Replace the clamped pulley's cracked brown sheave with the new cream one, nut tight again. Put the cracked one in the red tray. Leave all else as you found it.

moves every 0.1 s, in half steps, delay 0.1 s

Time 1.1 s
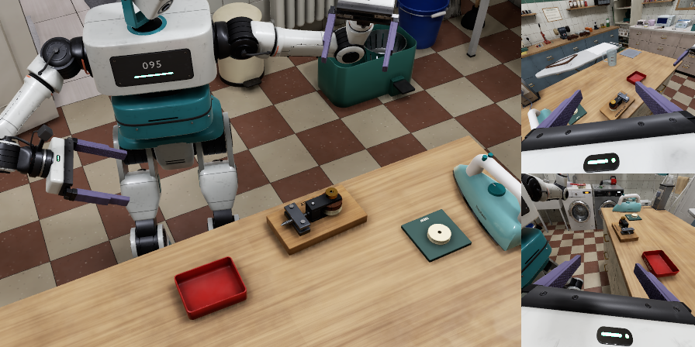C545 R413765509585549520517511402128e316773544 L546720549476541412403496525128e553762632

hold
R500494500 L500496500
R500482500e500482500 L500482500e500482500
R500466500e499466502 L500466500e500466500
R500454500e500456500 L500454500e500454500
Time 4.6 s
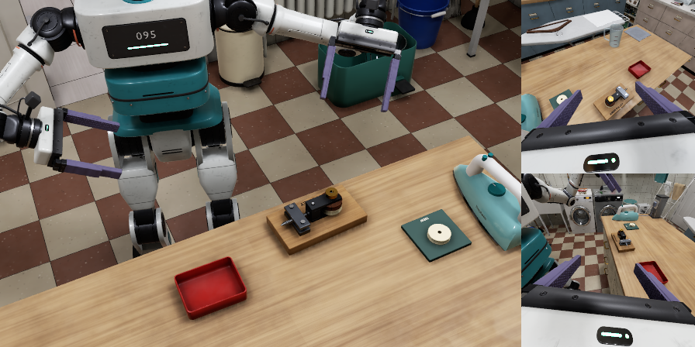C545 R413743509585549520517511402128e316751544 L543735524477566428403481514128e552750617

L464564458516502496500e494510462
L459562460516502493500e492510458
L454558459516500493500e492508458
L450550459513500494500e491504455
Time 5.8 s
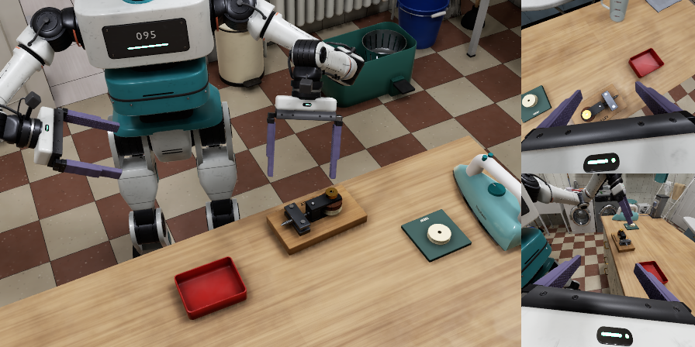C545 R413743509585549520517511402128e316751544 L511757496495582443401490495128e545748585

L458482469492486493500e484472456
L462480471492486493500e485470459
L466478475490488494500e489468468
L471478478490490494500e490470473
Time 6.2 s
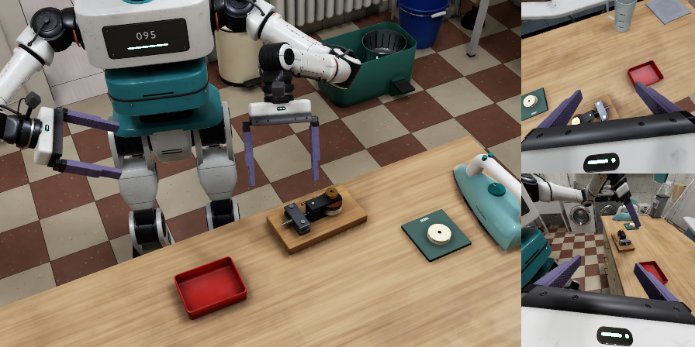C545 R413743509585549520517511402128e316751544 L502753489506579439401495484128e541741575

L474480480490490494500e489474475
L478480482490490494500e490476478
L480482486491492495500e491474481
L485484489491494495500e494480487
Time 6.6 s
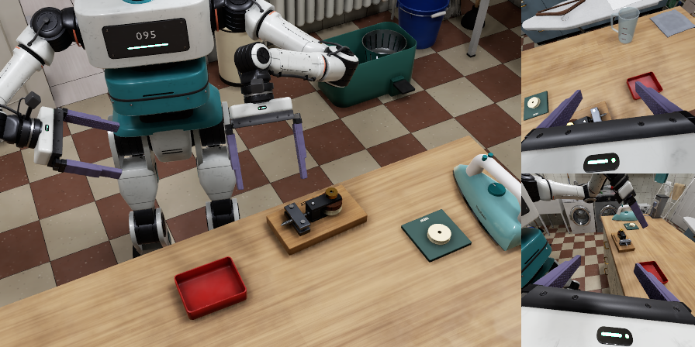C545 R413743509585549520517511402128e316751544 L497749485515573434403498477128e539735570

L489486491493496496500e496484491
L491490495495498497500e497488494
L495494497497498498500e499490497
L497496498
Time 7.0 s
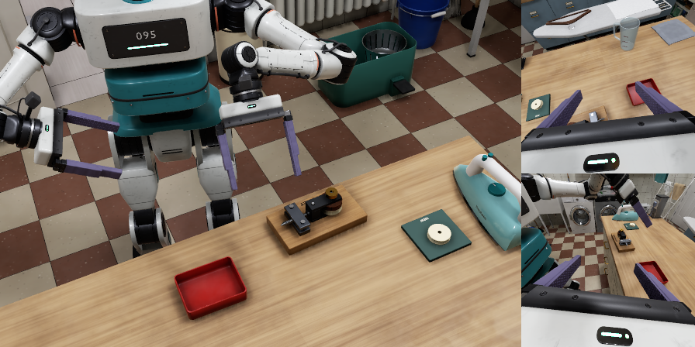C545 R413743509585549520517511402128e316751544 L495747484519570431403500474128e538732568

hold
hold
R507502488501510503500
R517504475499520506500
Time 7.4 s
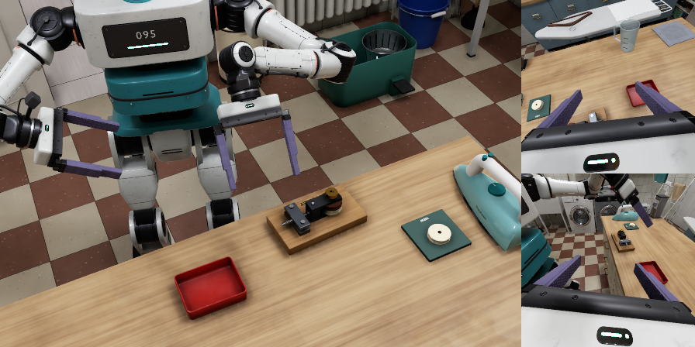C545 R413743508585549519516511402128e316750545 L494746483519570431404500474128e538731568

R522506466499528509500
R522508459499532509500
R518506457498534511500
R513506459498534511500
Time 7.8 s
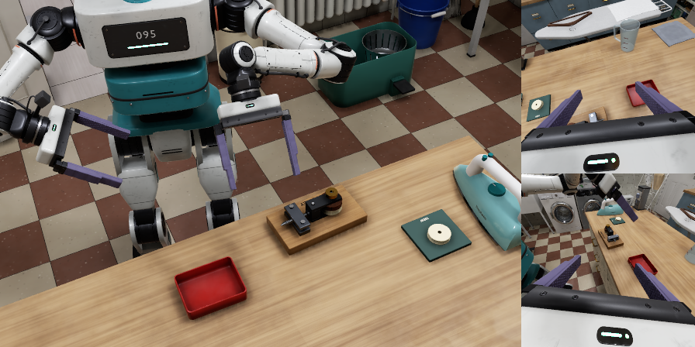C545 R418744500584555500493511401128e316748543 L495746483519570431404500474128e538731568

R509506461499536509500
R504506461499536509500
R499504462498534511500
R495502465498534511500
